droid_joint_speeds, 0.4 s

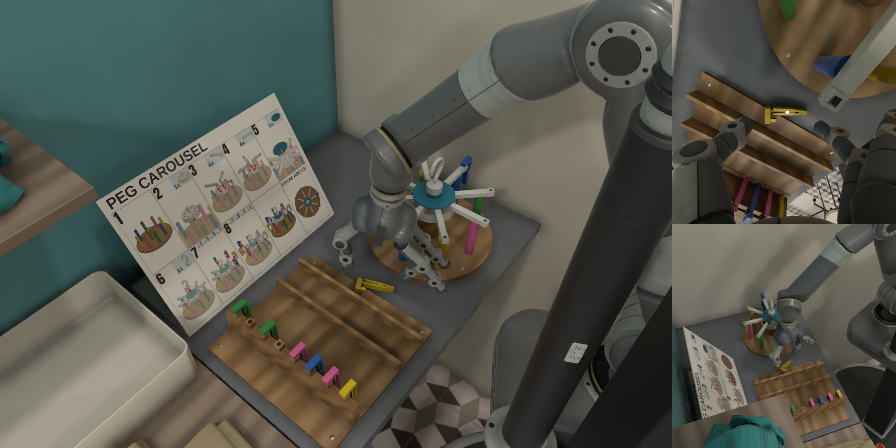R joints -66 18 -6 122 0 44 129, 264 405 63, -4 9 -100, 2 -100 -9, 84, tips 0 -55 176, 30 125 157, 0 52 178, -30 124 157. Torso joints 678. Base. Camera -388 292 847, 68 20 -71, 24 -97 -4

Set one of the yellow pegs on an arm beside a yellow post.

[0.02, 0.02, 0.01, -0.01, 0.03, -0.01, -0.03, 0.45, 0.000, 0.000, 0.000, 0.000, 0.000, 0.000, 0.000, 0.000, 0.000, 0.000, 0.000, -0.001, 0.000, 0.000, 0.000, 0.000]
